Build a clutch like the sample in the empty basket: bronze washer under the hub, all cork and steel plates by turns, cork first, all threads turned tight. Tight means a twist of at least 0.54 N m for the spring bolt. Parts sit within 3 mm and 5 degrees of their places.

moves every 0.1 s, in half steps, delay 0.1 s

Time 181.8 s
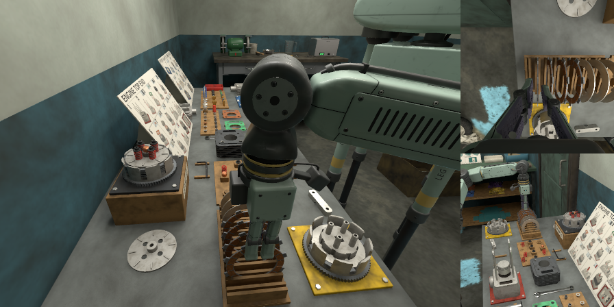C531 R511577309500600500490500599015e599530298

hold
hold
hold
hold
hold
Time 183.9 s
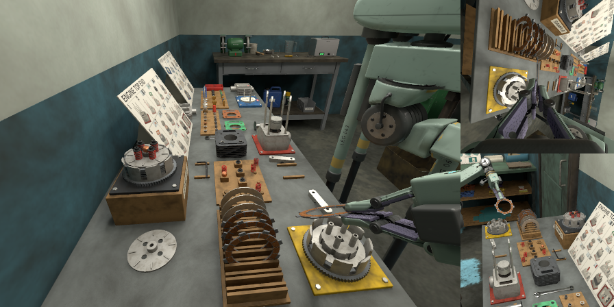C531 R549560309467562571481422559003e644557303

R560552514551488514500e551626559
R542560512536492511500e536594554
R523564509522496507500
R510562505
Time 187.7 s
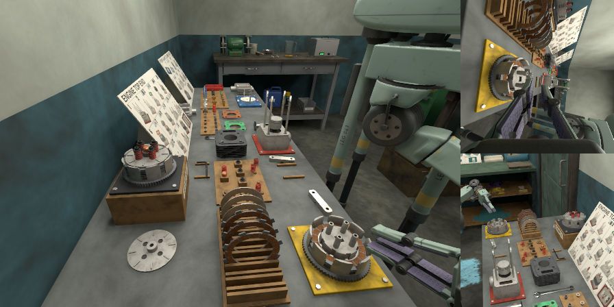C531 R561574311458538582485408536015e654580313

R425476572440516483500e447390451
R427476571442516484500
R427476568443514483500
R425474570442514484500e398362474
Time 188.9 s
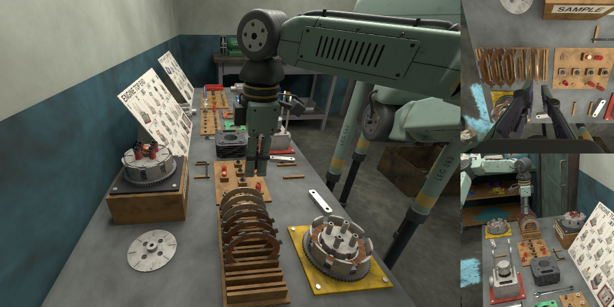C531 R511566348500600500490500599015e589517304

hold
hold
hold
R502520499502500499500
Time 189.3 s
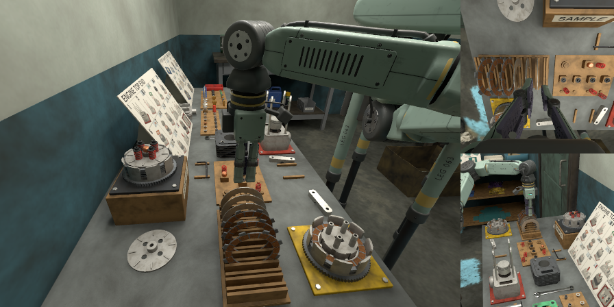C531 R507569348499600500490500599015e586518304

R502538499
R500544500
R500538500e499510496
R500522500
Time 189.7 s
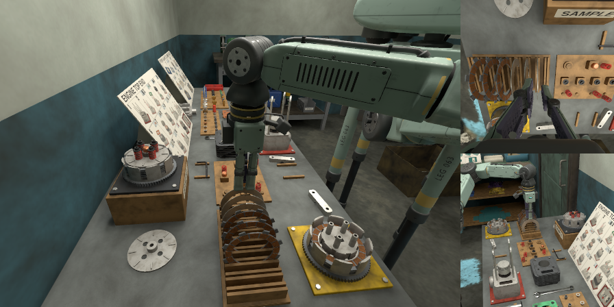C531 R507575347500600501490499599015e585522303

hold
hold
hold
R500500500500500500485
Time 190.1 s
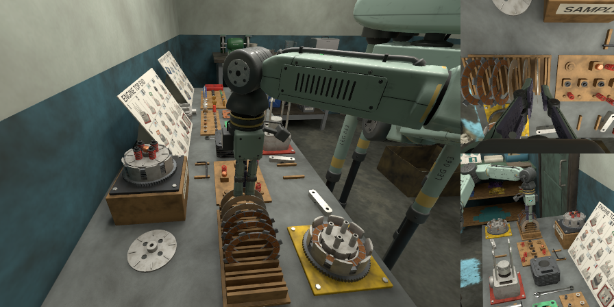C531 R507578347500600501490499599015e585522303

hold
hold
hold
hold
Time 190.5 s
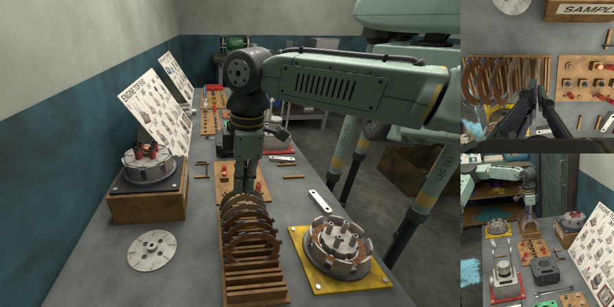C531 R507578347500600501490499599001e585522303

hold
R501476502
R501438502
R517406498504498502500e523466509
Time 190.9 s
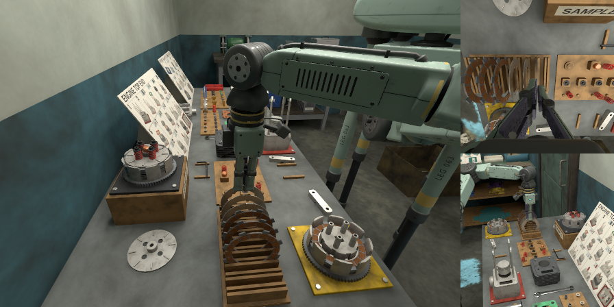C531 R507574348500600501490499599001e586521303

R543396498512496505500e555474500
R569408485526490509500e596504483
R589438468541484514500
R595472448553480518500
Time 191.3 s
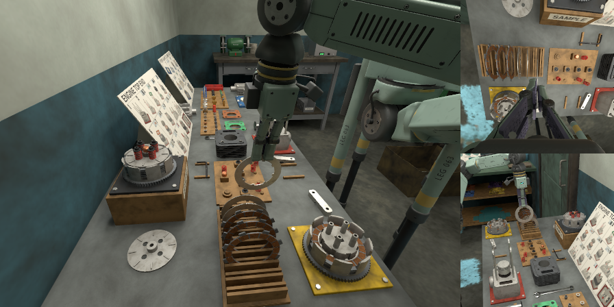C531 R518554346493599514485485598001e598517302

R591504435558478521500e656638476
R586526431561478522500e643654498
R583536434561478522500
R581540435559478523500e613660543
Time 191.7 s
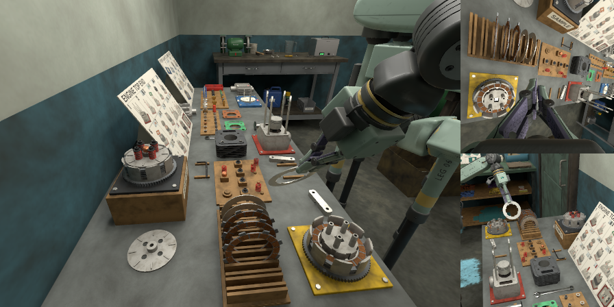C531 R537555332472581551476443579001e630544298

R581542438559478523500e597650561
R580542442558478521500e579642574
R579542448557478520500e560632583
R567550458547482518500e541612578
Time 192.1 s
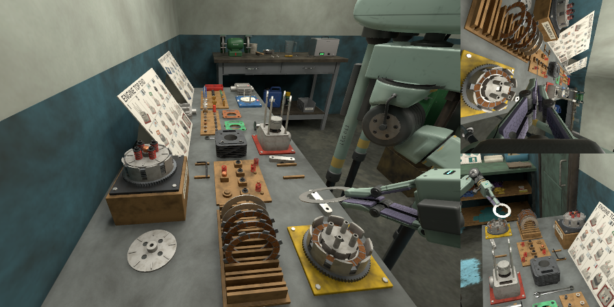C531 R555564319449547572479412542001e652578311

R548560470536488514500e523590567
R527564482522494507500
R510560494
R502544499
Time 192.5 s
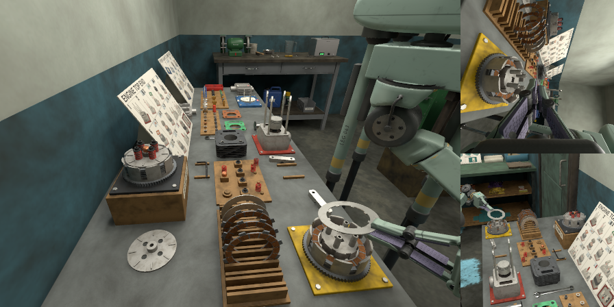C531 R564576314440524576485403519001e658599326

R498520501
hold
hold
R500500500
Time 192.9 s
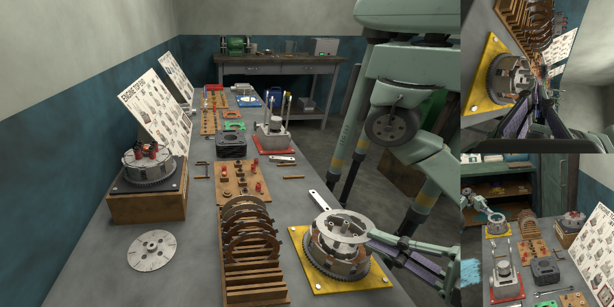C531 R564580314440525576485403520001e657602328

R500508500
R500522500501498502500
R502530499
R502532499
R500526500502500499500
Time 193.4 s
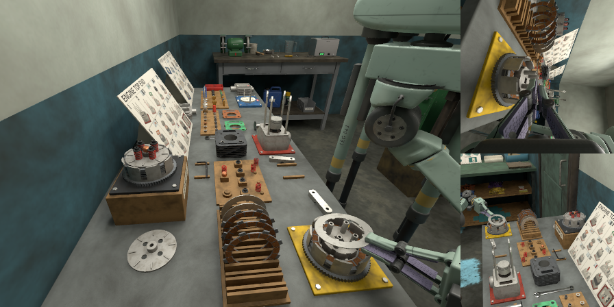C531 R564585314439524576485403519001e657605330

hold
hold
hold
R500500500500500500510
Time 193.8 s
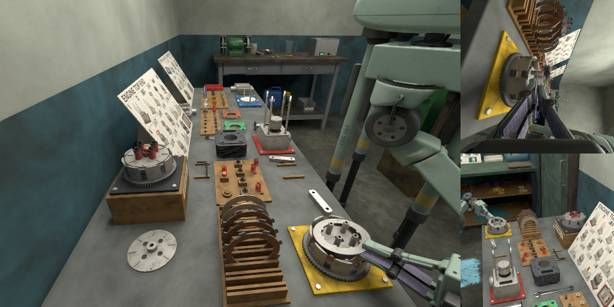C531 R564588314439524576485403518001e657606331

R500500500500500500506
hold
hold
R505500496e507492499
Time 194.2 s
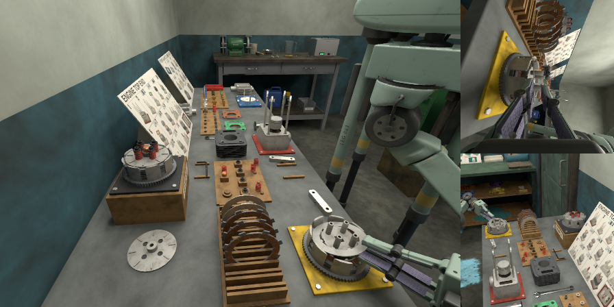C531 R564588314439524576485403518015e657606331

R511498488497500500500
R516494481
R517492480
R513488484
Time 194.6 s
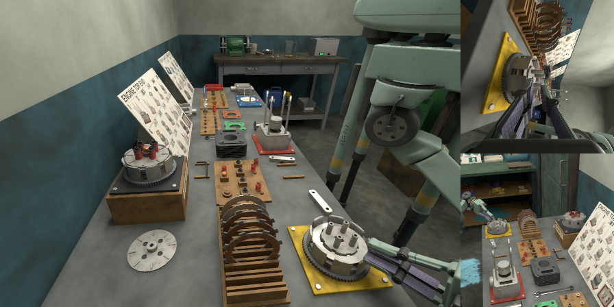C531 R566587312439525575485403519012e658604330

R509482489
R505484493
hold
R500498500
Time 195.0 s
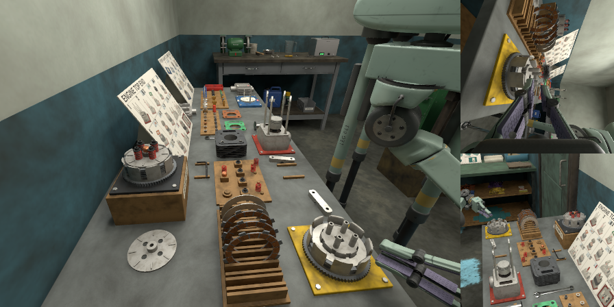C531 R569584309439525575485403520012e658602329

hold
hold
R492468499493504498503
R480440501484508493500e495438451
R457444508466514485500e485412431
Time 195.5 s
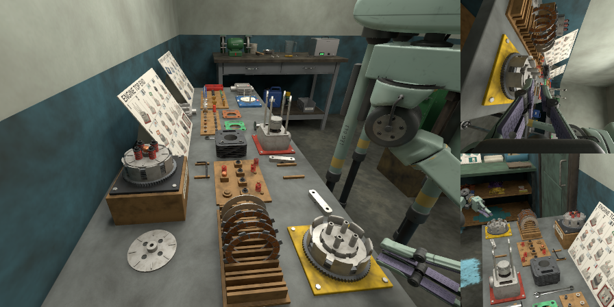C531 R568581309440526576485403521012e658600327

R438464514451518479500e466400421
R428474514445522479500e449394422
R428474514445522479500e440390430
R428474514445520479500e429386439
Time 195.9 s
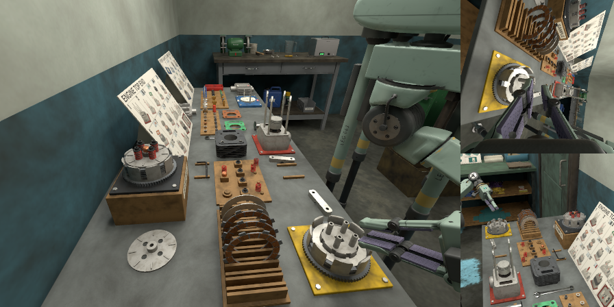C531 R556572311456558569477419554015e651578310

R428476514445520479500e420384450
R425474514442522479500e411376461
R428474514443520480500e415358481
R427472513442520479500e407352496
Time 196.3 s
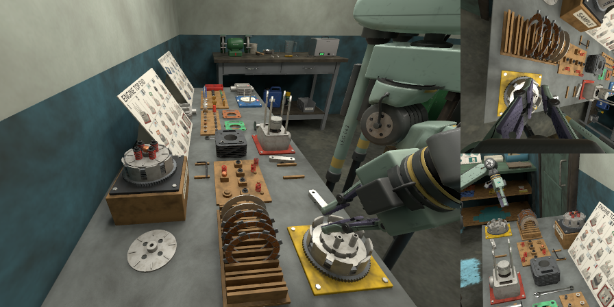C531 R540566314479588543478453585015e633553299

R427476510446520480500e396376508
R417496505457516484500
R413518501470512489500
R424532497482506494500
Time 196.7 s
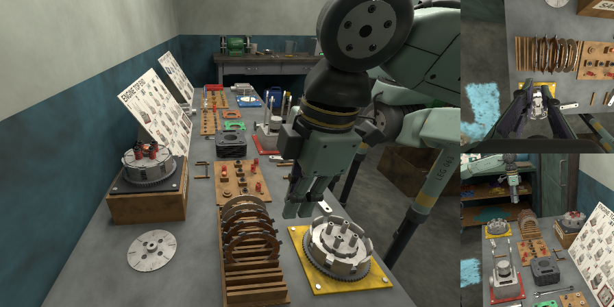C531 R523562316497600508487492599015e610526299

R441534496
R469524495
hold
hold
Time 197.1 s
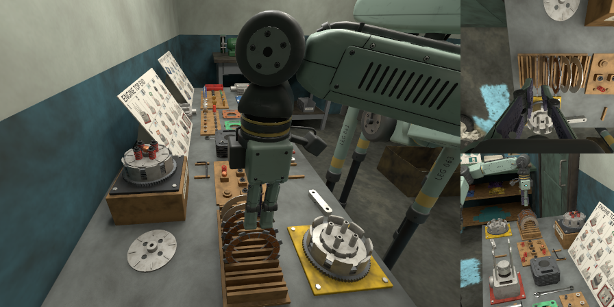C531 R510567315501600500490500600015e597526299

hold
hold
hold
R500520500
